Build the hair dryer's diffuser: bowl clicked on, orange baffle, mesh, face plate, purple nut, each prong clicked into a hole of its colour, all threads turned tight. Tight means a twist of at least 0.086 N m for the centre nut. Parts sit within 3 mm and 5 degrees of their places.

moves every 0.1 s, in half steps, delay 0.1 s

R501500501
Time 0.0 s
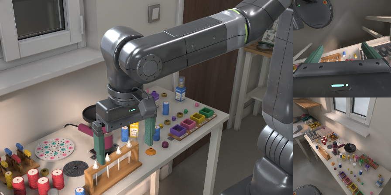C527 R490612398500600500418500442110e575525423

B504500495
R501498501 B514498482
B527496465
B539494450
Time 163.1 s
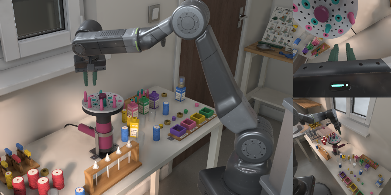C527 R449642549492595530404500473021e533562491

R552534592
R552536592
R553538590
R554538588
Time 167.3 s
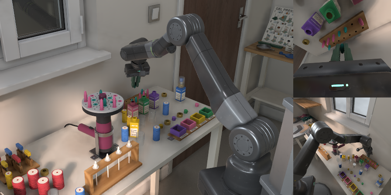C527 R488679624489595530406500465011e535583537

R485442404498490499500
R485446402500490500500
R484450400499490502500
R484452400497490501500
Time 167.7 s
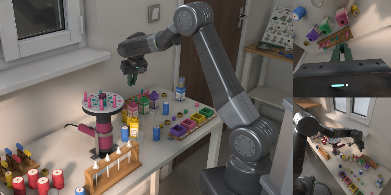C527 R485667603487595529409501458011e539569522

R482454399498490499500
R483456397500490500500
R484458395500490500500
R485458398498488499500
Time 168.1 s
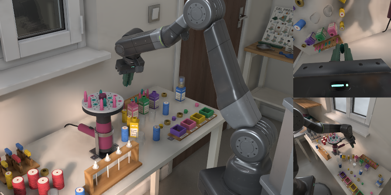C527 R481657581485595528413500451011e545559507

R483460397498488499500
R484462395499490502500
R485464393499490502500
R483468393498490499500
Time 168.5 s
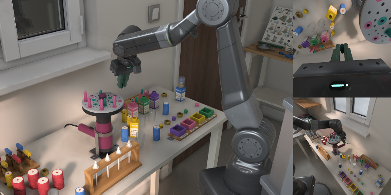C527 R477649558482595526417500444011e551553494

R481474396498490499500
R482482399500490500500
R485490409500492500500
R486496422499494502500
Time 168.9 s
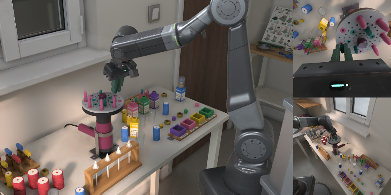C527 R472644536481595525421501438011e557550484

R491506450
R497514481498498499500
R501520498
R502518501
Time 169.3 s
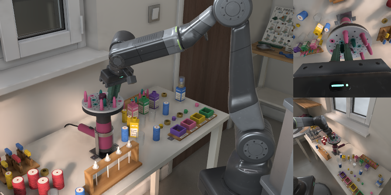C527 R470646527481595524423500436011e558549481

R504512502
hold
hold
hold
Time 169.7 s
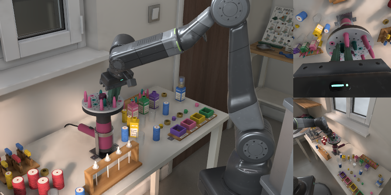C527 R471649527481595524423500436011e557550481

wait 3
R502500501
hold
hold
R499514502
R496526505
R496530505
R496526505
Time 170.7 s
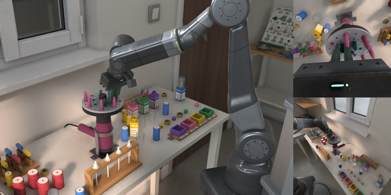C527 R470649527480595524423500436011e556550481

R499512502498500499500
R502500501
R502496501
hold
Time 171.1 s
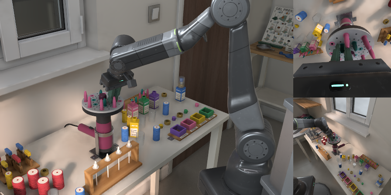C527 R471649527480595524423500436011e557550481

R502496501
hold
R502496501500500500510
hold
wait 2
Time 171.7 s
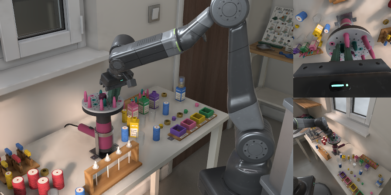C527 R470649527481595524423500436014e556550481

R503494499
R503476499
R501456503
R495454522
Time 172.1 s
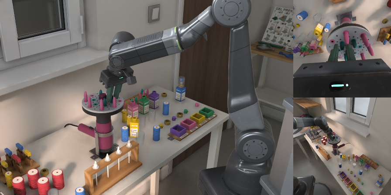C527 R470645527481595524423500436021e558549481

R489468545
R490492570498500499500
R495510587497498497500
R501526598495498496500
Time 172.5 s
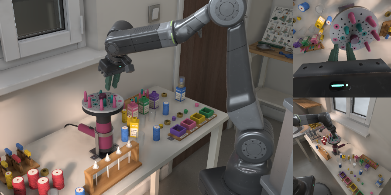C527 R468640538481596523423500436021e556550484

R507534601495498496500
R510540602497498497500
R511544601497498497500
R512546599495498496500
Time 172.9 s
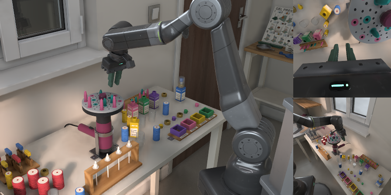C527 R469648561484597519424500435021e547555495

R513548597495498496500
R514550595495498496500
R512550594495498496500
R513554592495498496500
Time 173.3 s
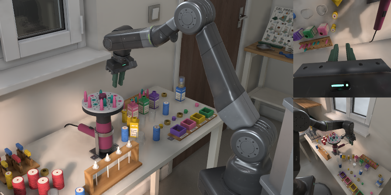C527 R471660582487598514425500433021e538564509

R513558591495498496500
R513564586495498496500
R513568582497498497500
R510574567497498497500
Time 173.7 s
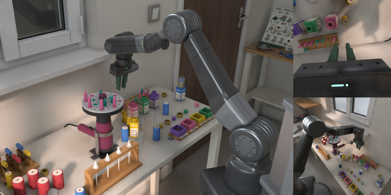C527 R474673602491599510427500432021e531577526

R508578551497498497500
R508580538
R506578527
R503570512500500500500
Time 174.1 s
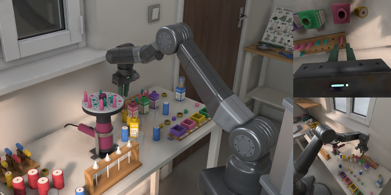C527 R475691613493599508427500431021e526591537

R501560503
R501542498
R503524497
R503510499
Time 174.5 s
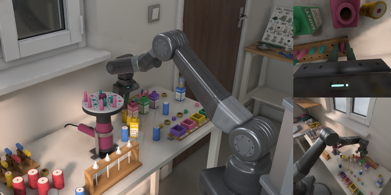C527 R475703614493599508427500431021e523598541

hold
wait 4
R502496496
hold
hold
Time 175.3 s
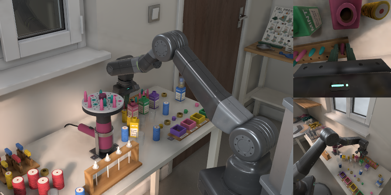C527 R475704614493599508427500431021e523599541

hold
R503498499500500500479
hold
hold
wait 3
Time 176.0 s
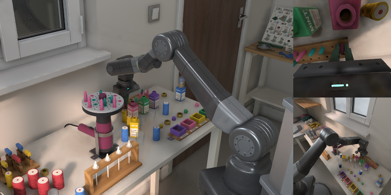C527 R475704614493599508427500431011e523599541

R501484498
R501460498
R502436496
R503420488
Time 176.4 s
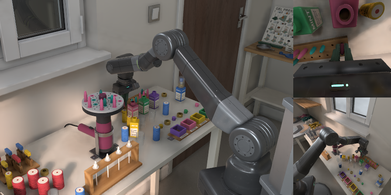C527 R475700614493599508427500431011e524597540

R501412478
R500410470
R501412457
R500414444
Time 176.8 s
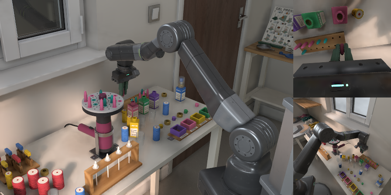C527 R475682610493599508427500431011e527587535

R500422430
R497432420
R497440410
R498444403
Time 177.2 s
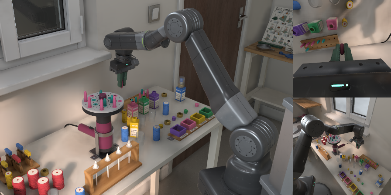C527 R474665595493599508427500431011e532574523

R500450400
R498454397
R497458396
R497460396
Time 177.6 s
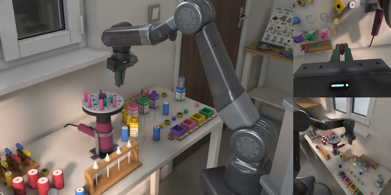C527 R473654574493599508427500431011e539563508

R498464399
R500468404
R500474415
R498482428
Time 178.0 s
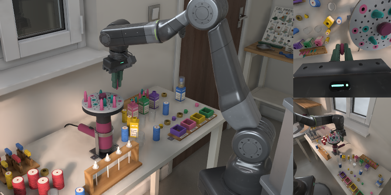C527 R472647552493599508427500431011e546556495

R500494450
R501508478
R502518496
R502520501
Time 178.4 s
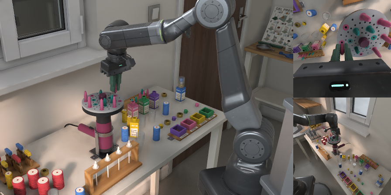C527 R472645541493599508427500431011e549553490

R502514501
hold
hold
hold
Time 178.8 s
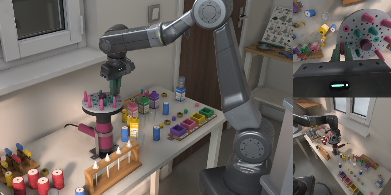C527 R472649541493599508427500431011e548554491

R498514495
R493526491
R493528491
R495524491
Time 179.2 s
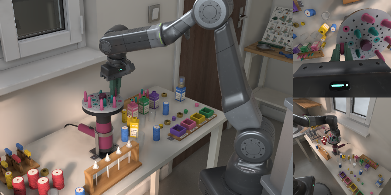C527 R472649541493599509427501431011e547554490

R500512496
R504500500
R504496500
hold
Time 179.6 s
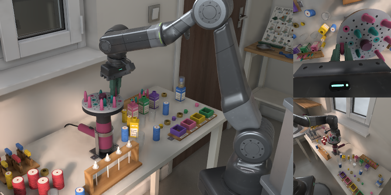C527 R472649541493599508427500431011e547554490

hold
R496516494
R492532488
R490534487
R493530491
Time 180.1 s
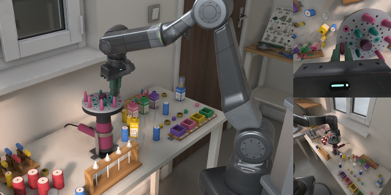C527 R472649541493599509427501431011e547554490

R498514495
R503498499
R503494499
hold
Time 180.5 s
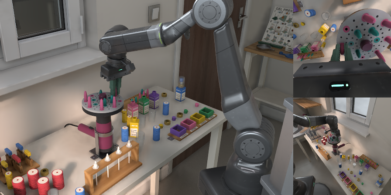C527 R472649541493599508427501431011e547554490

hold
R503498499
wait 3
R503498499500500500510
R503498499500500500509
hold
hold
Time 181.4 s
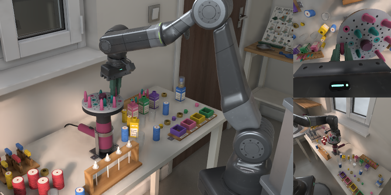C527 R472649541493599508427500431011e547554491

hold
hold
R503492499
R503476499
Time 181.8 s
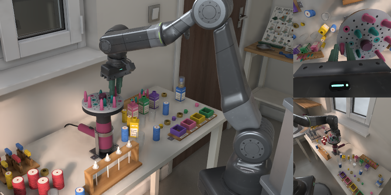C527 R472649541493599508427500431020e548554491

R498470506
R485484520
R478504536500498500500
R484518556502498501500
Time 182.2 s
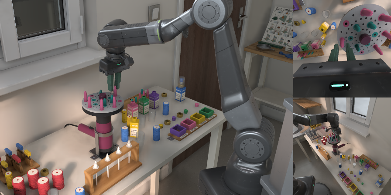C527 R470645544493599508428500431020e547554491

R499526574501498503500
R511530585501498503500
R519534593503498503500
R524538597503496503500
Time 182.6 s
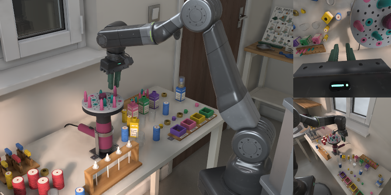C527 R469651561492599508429500430020e541559499

R529538600
R531538600504496502500
R532538598504496502500
R533538597503496503500
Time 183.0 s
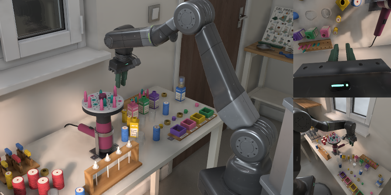C527 R475660583490599509431500428020e538565512

R533536597503496503500
R534536597504496502500
R534538599504496502500
R532540598503496503500
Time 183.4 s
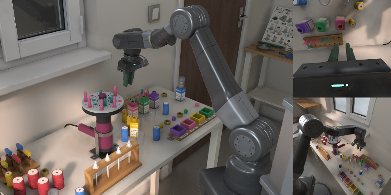C527 R482669604488599510433500426020e536573525

R533540597503496503500
R535538596503496503500
R535540596504496502500
R533542595504498502500
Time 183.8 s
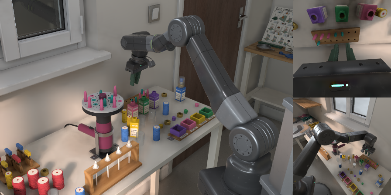C527 R489678626486598511436499423020e536585540

R530544591503498503500
R530546587
R527546579502498501500
R521548563502498501500
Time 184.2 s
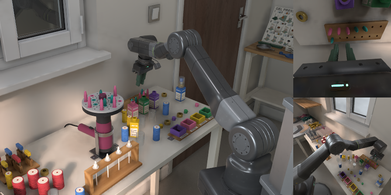C527 R495688646484598512437499422020e537601554

R515550546
R508552523
R502546505502500501500
R501532498
